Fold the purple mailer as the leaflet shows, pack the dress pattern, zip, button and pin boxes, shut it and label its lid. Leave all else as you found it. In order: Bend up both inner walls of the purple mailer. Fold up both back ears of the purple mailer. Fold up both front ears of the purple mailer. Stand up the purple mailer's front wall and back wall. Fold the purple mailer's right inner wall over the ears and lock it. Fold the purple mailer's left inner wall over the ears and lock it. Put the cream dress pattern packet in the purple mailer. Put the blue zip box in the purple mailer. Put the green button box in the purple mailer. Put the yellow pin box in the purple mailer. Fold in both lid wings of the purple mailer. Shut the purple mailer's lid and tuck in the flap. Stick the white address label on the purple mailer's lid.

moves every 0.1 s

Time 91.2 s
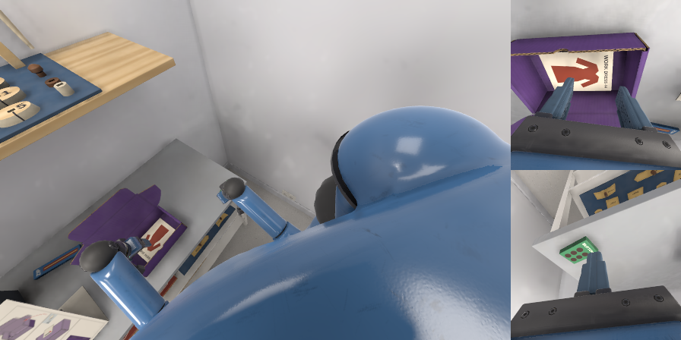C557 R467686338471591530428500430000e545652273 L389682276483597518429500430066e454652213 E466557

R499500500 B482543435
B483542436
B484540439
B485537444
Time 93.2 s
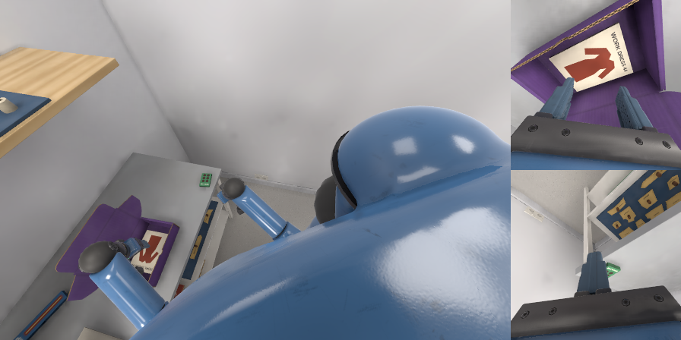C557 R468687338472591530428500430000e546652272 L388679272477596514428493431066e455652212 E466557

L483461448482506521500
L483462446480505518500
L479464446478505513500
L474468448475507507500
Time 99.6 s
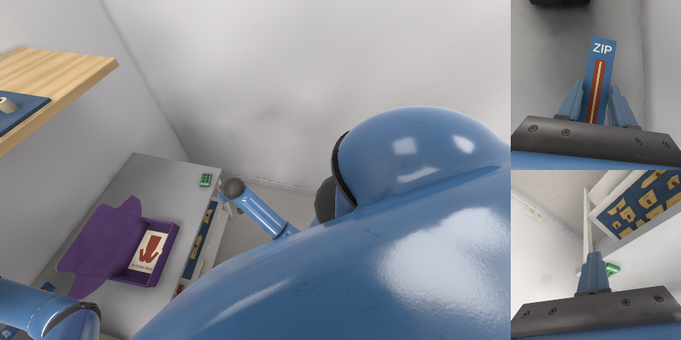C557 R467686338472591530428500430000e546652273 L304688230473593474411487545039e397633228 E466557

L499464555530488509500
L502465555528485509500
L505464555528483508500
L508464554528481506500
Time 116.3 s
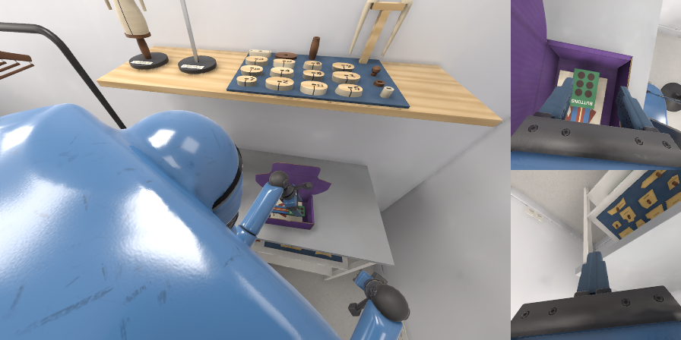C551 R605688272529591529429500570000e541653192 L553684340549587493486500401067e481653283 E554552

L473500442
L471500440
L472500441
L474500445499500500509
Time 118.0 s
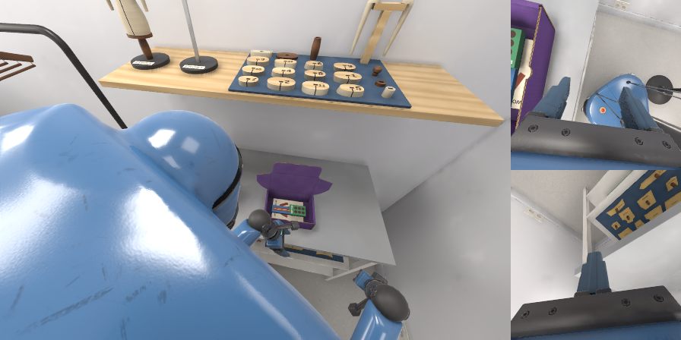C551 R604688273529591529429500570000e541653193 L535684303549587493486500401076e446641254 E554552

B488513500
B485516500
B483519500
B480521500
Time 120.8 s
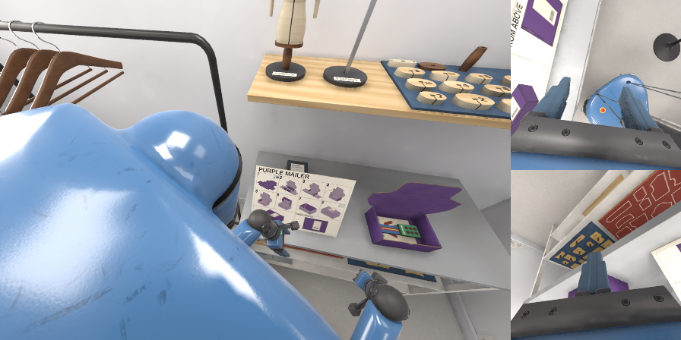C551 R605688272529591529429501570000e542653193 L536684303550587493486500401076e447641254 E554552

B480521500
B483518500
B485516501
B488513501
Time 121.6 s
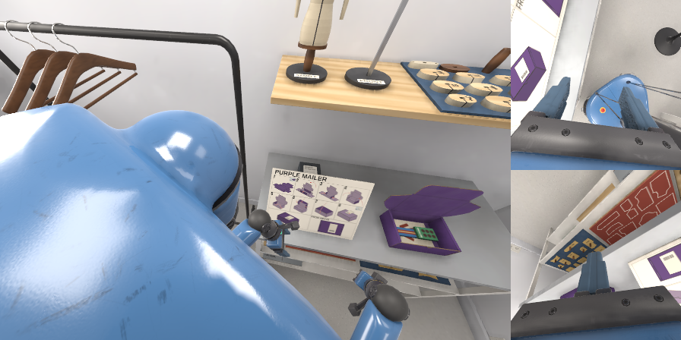C551 R605688273529591529429501570000e542653193 L536684303550587493486500401076e447641254 E554552

hold
hold
hold
hold
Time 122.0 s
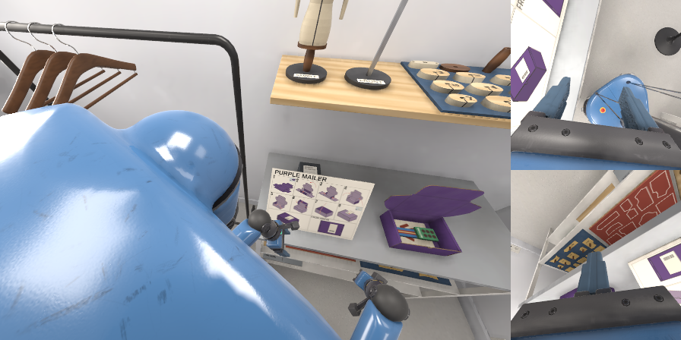C551 R605688272529591529429500570000e541653193 L535684303549587493486500401076e446641254 E554552

hold
L513487521509498498500
L527474542519497497500
L531468547520497496500
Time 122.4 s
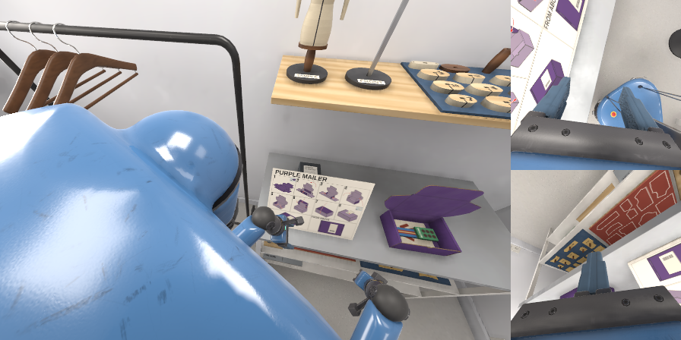C551 R605688273529591529429500570000e542653193 L541678312551586506489514402076e450644260 E554552

L531465545519498495500
L529462543518500495500
L526460542516502495500
L522460543513503495500
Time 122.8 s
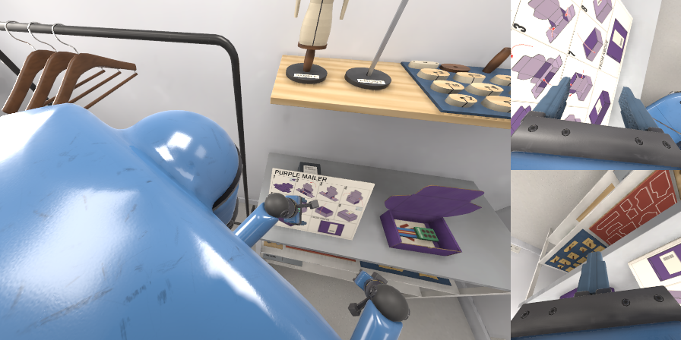C551 R605688272529591529429500570000e541653193 L554661331558577528491541409076e463650270 E554552

L520460544510503494500
L519459543508502493500
L518458543505501492500
L516459544503499491500
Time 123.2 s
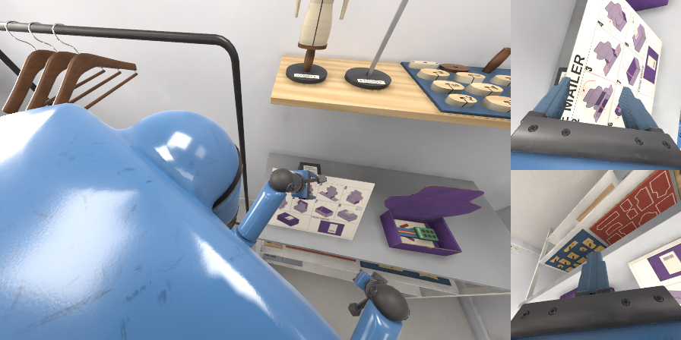C551 R605688272529591529429500570000e541653193 L562643351566566535493552415076e481654284 E554552

L514463545501498492500
L511473549499497496500
L507487553498497502500
L500509552495497508500
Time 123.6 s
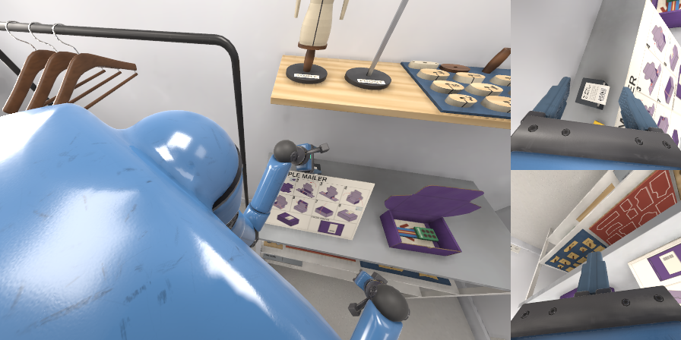C551 R605688273529591529429500570000e542653193 L567631373568563537498552414076e495650305 E554552

L493530548492497513500
L487544538488499515500
L482551526483500514500
L477554516478501510500
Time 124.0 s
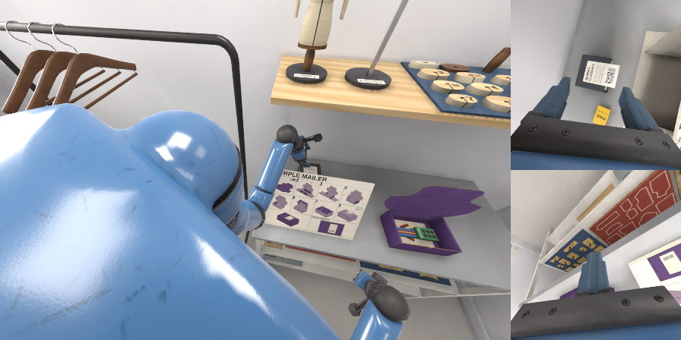C551 R605688272529591529429500570000e541653193 L562649390553581524491533406076e499645318 E554552

L474554510476501507500
L473553508478503503500
L473551508482505500500
L472551510489507499500
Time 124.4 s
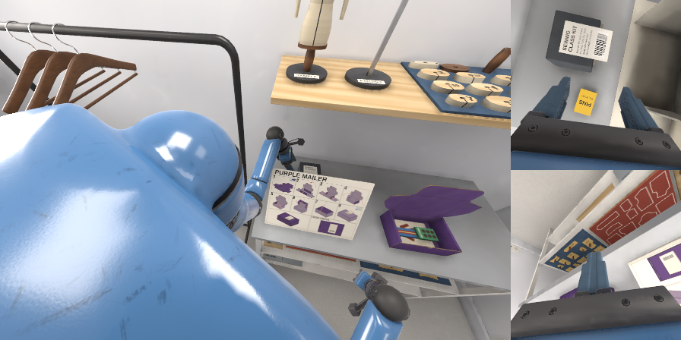C551 R605688272529591529429500570000e541653193 L550673395549587492485500401076e496642326 E554552

L473549512497509499500
L479539510502509500500
L485528508504507500500
L492515504
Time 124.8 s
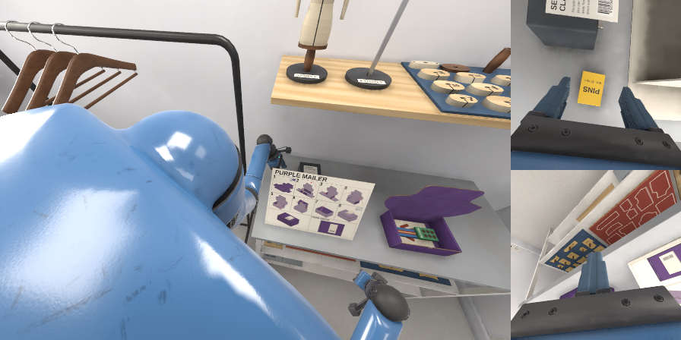C551 R605688272529591529429500570000e542653193 L541691399549586485472499404076e493641330 E554552

L498504501501501501500
hold
hold
hold
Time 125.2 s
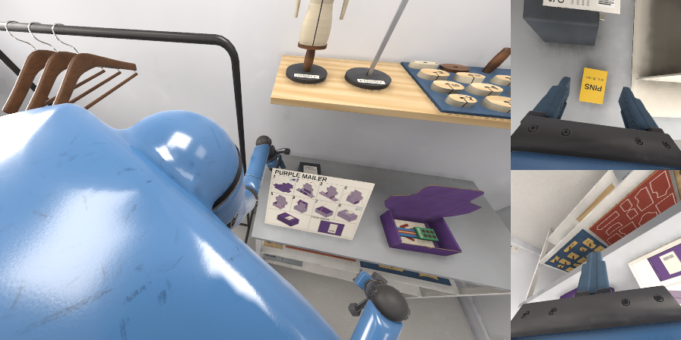C551 R605688272529591529429500570000e542653193 L540692400548587485471500404076e493640331 E554552

hold
L500499499
hold
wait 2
L504512499
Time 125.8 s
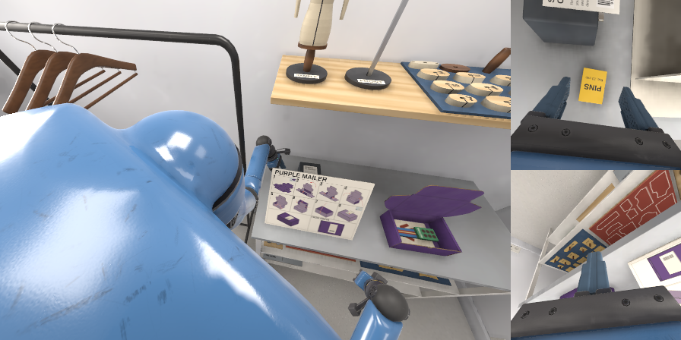C551 R605688272529591529429500570000e542653193 L540692399548587485471500404076e493641330 E554552

L508525499
L508529499
L507527499
L504520499
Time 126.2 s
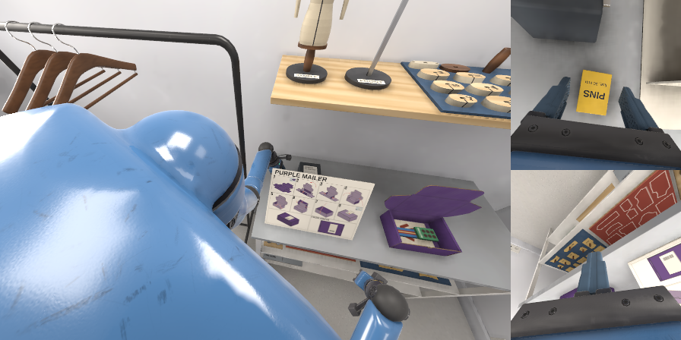C551 R605688272529591529429500570000e541653193 L544704399548587485471499404076e495640332 E554552

L501512500
L500505500
hold
hold
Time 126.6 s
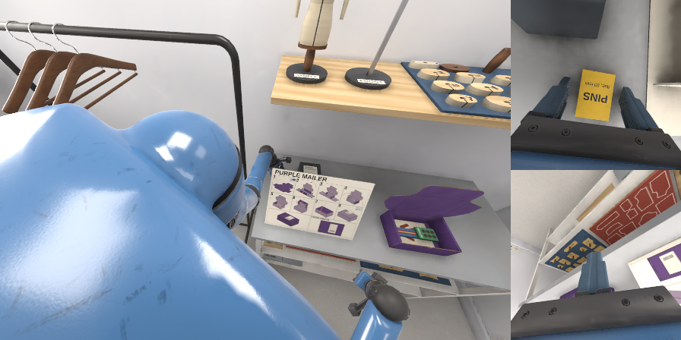C551 R605688272529591529429500570000e542653193 L544707399548587485471500404076e495639332 E554552

L500500500500500500495
hold
hold
hold
L500499500500500500495
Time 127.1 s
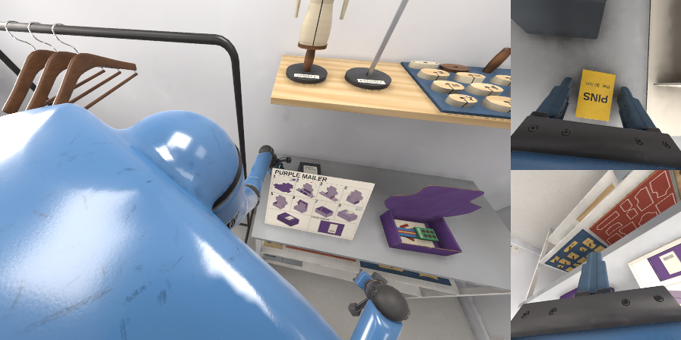C551 R605688272529591529429500570000e542653193 L544707399548587485471500404066e495639332 E554552

hold
L500500500500500500495
hold
L500500500500500500495
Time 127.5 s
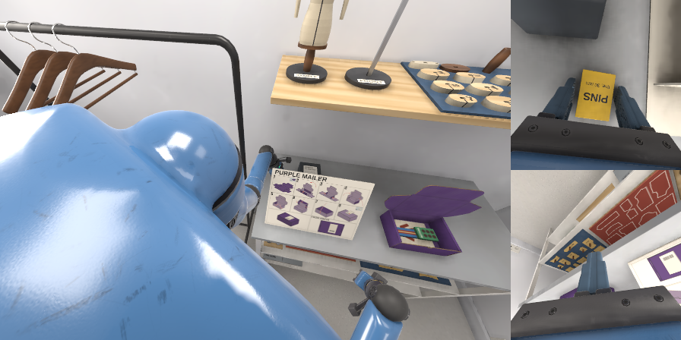C551 R605688272529591529429500570000e542653193 L544707399548587485471500404057e495639332 E554552

hold
L500499499500500500495
hold
L500500500500500500495
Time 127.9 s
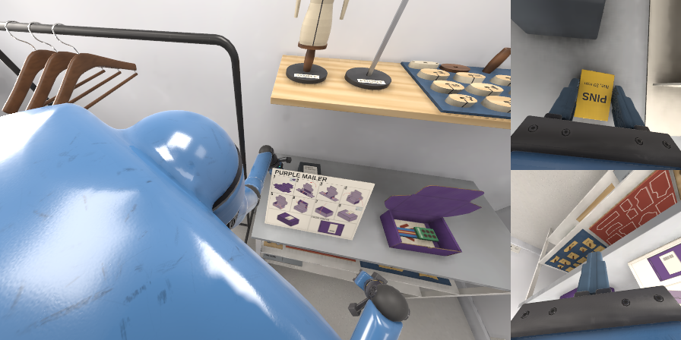C551 R605688272529591529429500570000e542653193 L544707399548587485471500404049e495639332 E554552

hold
L500500500500500500495
hold
L500500500500500500495
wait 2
L500495500
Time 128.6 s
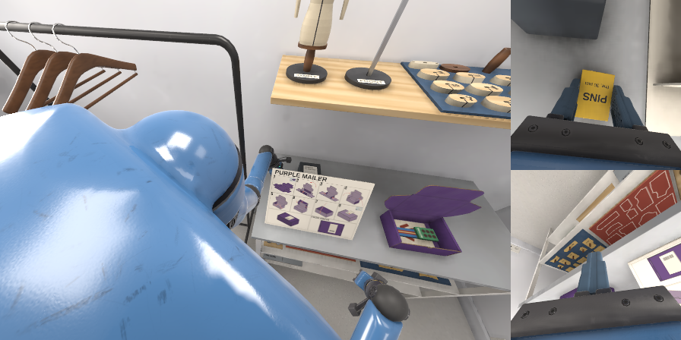C551 R605688272529591529429500570000e542653193 L544707399548587485471499404048e495639332 E554552

L500489500
L500479500
L502468498501501498500
L513457491503507491500
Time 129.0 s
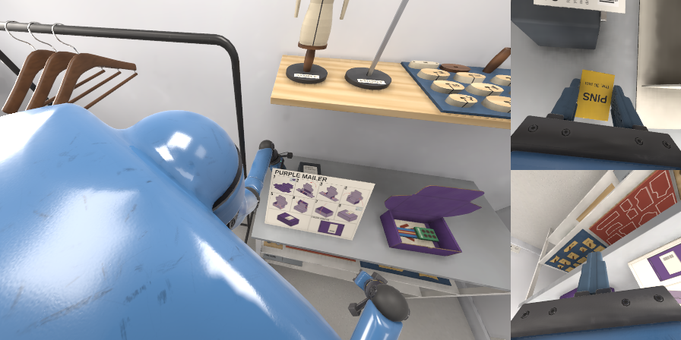C551 R605688272529591529429500570000e542653193 L545695398550585486470502405048e495640330 E554552

L526450483505512485500
L534447480506513482500
L536448479505512482500
L539450481505511484500
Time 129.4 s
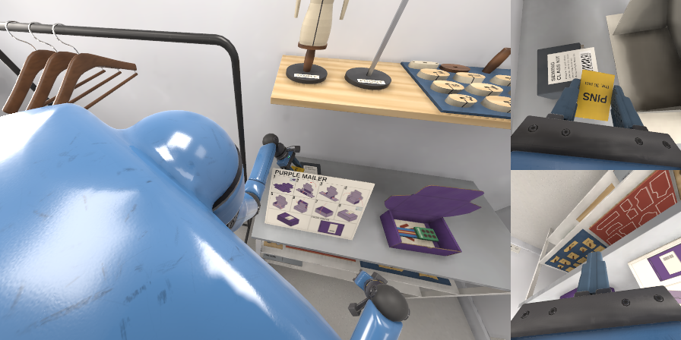C551 R605688273529591529429500570000e542653193 L560672390567572482455520413048e495643326 E554552

L541452482504509485500
L543455483503507488500
L545458483503504491500
L545460480504502494500
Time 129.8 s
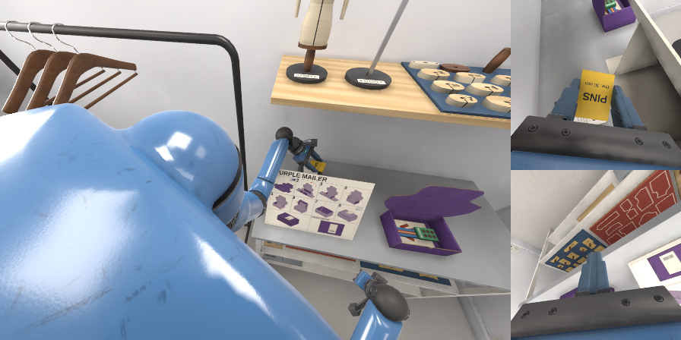C551 R605688272529591529429501570000e542653193 L580653382576562480452532419048e501642326 E554552

L543462477506500497500
L539463472508496501500
L535465468510492504500
L532470463511487506500
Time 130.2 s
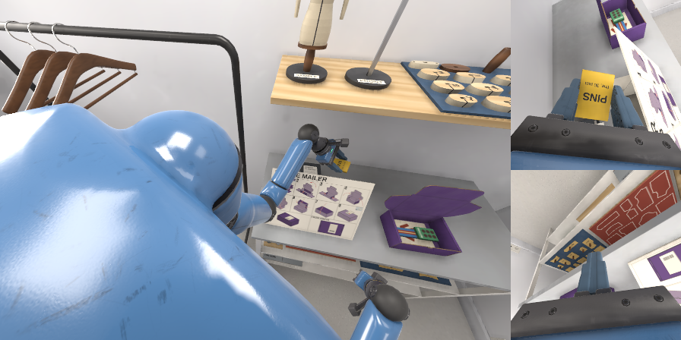C551 R605688272529591529429501570000e542653193 L597637369575566495458542420048e509641321 E554552

L530477459509484506500
L530490455505485504500
L531504453500488504500
L529517452496492505500
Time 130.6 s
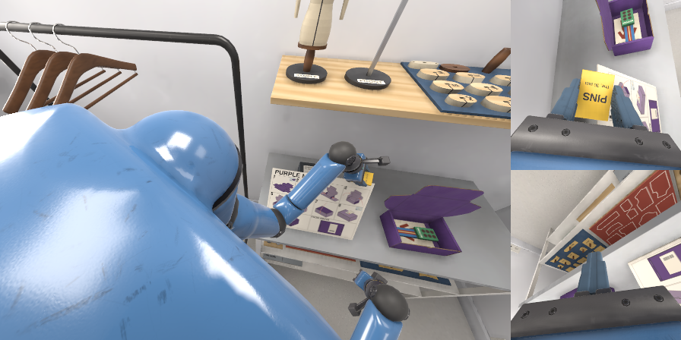C551 R605688273529591529429500570000e542653193 L611635349568572514472543414048e517643309 E554552

L525526451494495505500
L518533451492498506500
L512536450490500507500
L510537449488502508500
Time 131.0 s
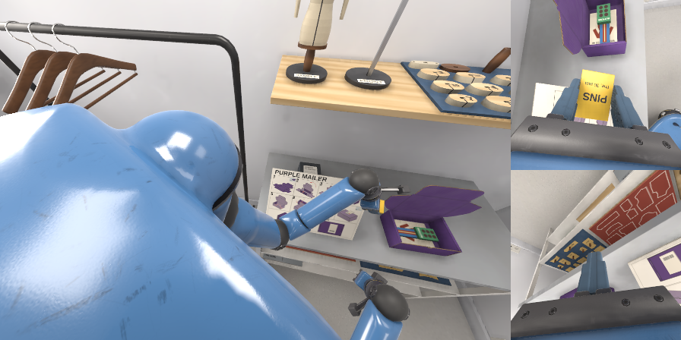C551 R605688272529591529429500570000e542653193 L619650327560580505470528409048e519644300 E554552

L511537449487503508500
L512537449487502508500
L513535451487501508500
L511528460489501506500
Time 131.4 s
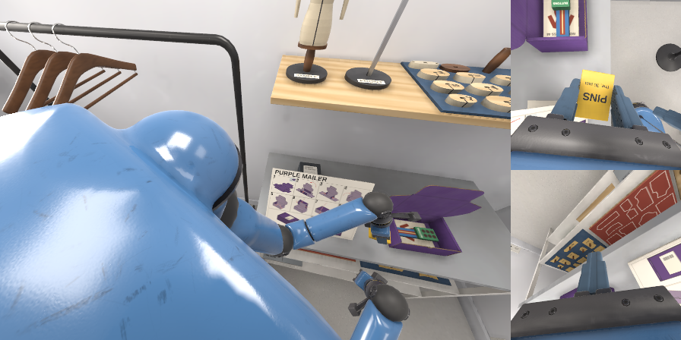C551 R605688272529591529429500570000e541653193 L625666305550586488466506406048e522644295 E554552

L507518472492501504500
L503509486496500502500
L500502496
hold
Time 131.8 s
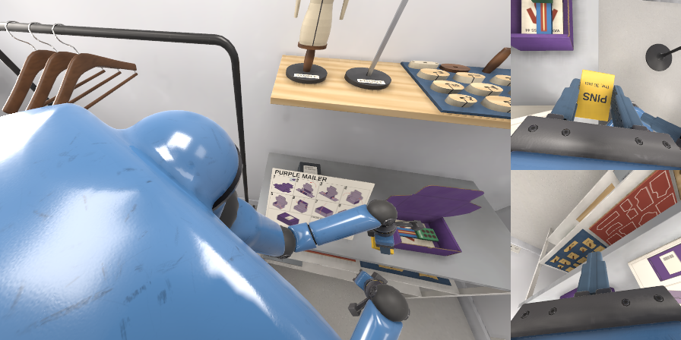C551 R605688272529591529429500570000e541653193 L626670299548586483466500406048e523643294 E554552

hold
hold
hold
B502498501
B506492505
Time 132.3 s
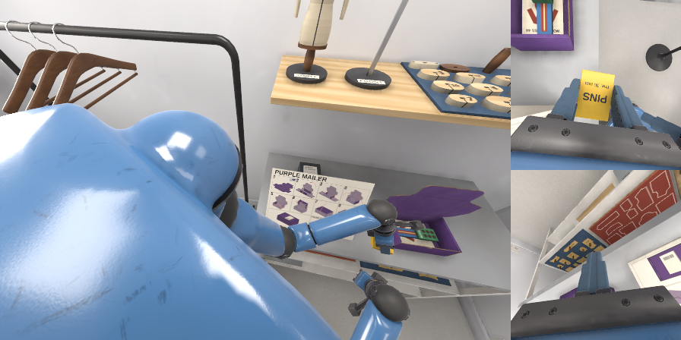C551 R605688272529591529429501570000e542653193 L626670299548586483466501406048e524643294 E554552

B513484510
B520476515
L505502499500500501500 B525469519
B529464523
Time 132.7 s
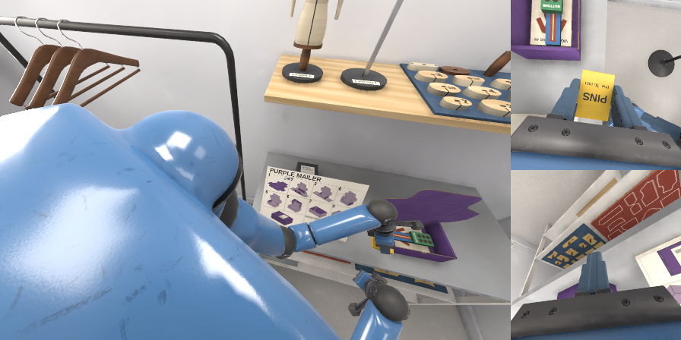C551 R605688272529591529429501570000e539653193 L626670299547586483466500406048e522643294 E554552

B533460525
B535458526
B534459527
B533461526
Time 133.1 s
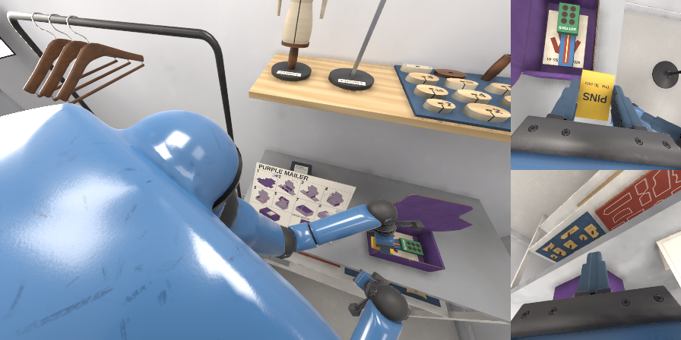C551 R605688273529591529429500570000e538653193 L626670299547587483466500406048e521643294 E554552

B531463524
B527467521
B522473517
B516480513
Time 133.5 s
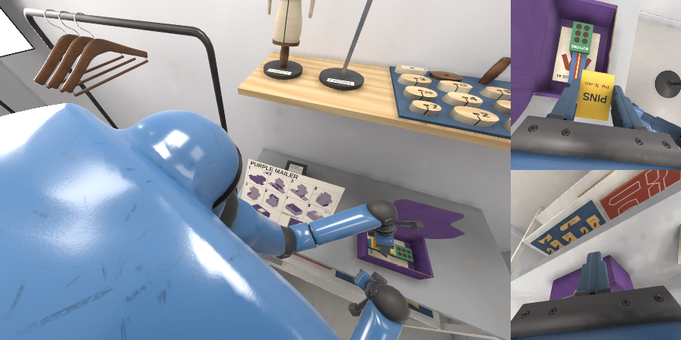C551 R604688273529591529429500570000e538653193 L625670299547587483466500406048e521643294 E554552

B509488508
hold
hold
hold
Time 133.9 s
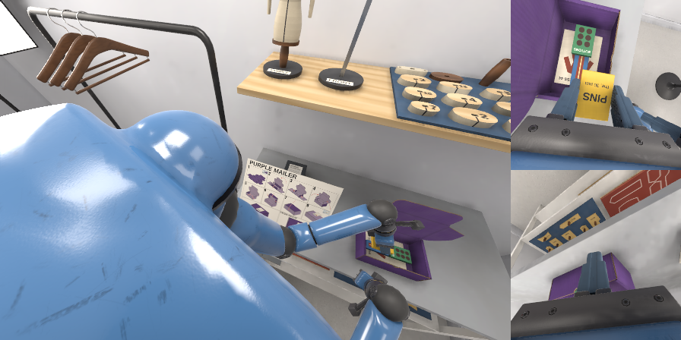C551 R605688272529591529429500570000e542653193 L626670299547586483466500406048e524643294 E554552

hold
hold
hold
hold
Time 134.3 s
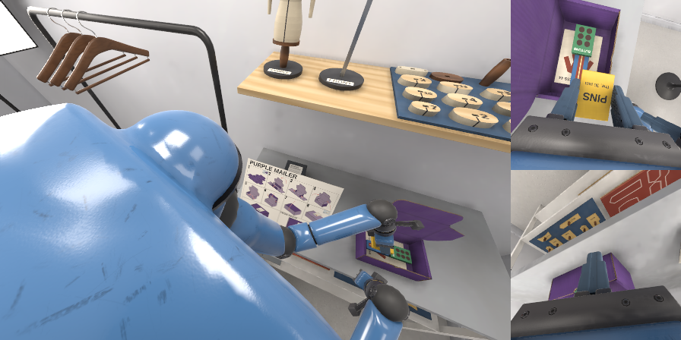C551 R604688273529591529429500570000e541653193 L626670299547587483466500406048e523643294 E554552

hold
hold
hold
L517515508
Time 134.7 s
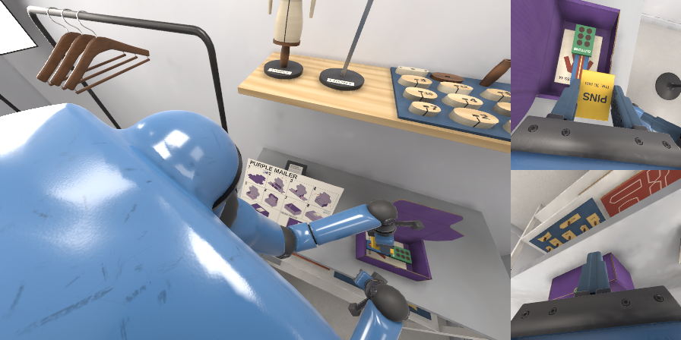C551 R605688272529591529429501570000e542653193 L627671300547586483466500406048e524643294 E554552

L535530515
L534529515
L524521511
L511510505
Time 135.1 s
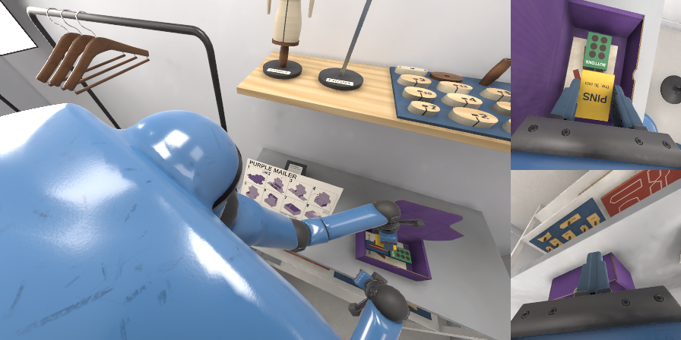C551 R604688272529591529429500570000e541653193 L639682305547587483466500406048e533637297 E554552

hold
hold
L499499500
L501503500
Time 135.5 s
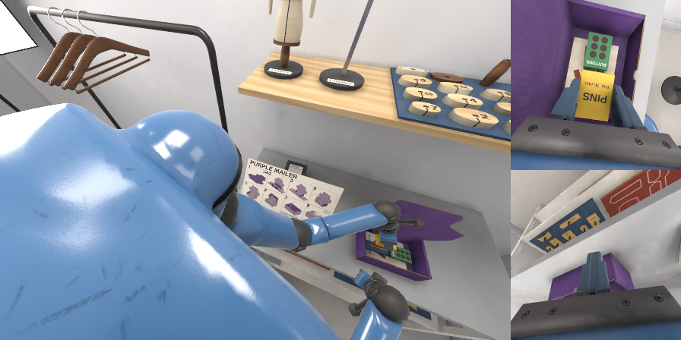C551 R605688273529591529429500570000e542653193 L640682305547586483466500406048e534636297 E554552

L501519500
L501534500
L500536500
L499530501
